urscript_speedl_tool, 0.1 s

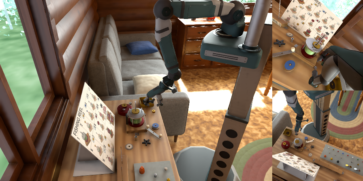R 91 741 971, -2 99 -10, -100 -2 2, 26, tips 16 18 106, 16 75 108, 7 44 74. Base. Camera 839, -1 54 84, 100 1 0

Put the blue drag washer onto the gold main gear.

speedl(in_tool([0.152, -0.023, 0.078, 0.02, 0.01, -0.40]), a=5)
rq_move(186)
set_thumb([0.000, 0.000, 0.000])
set_index([0.000, 0.000, 0.000])
set_middle([0.000, 0.000, 0.000])
set_base([0.000, 0.000, 0.00])
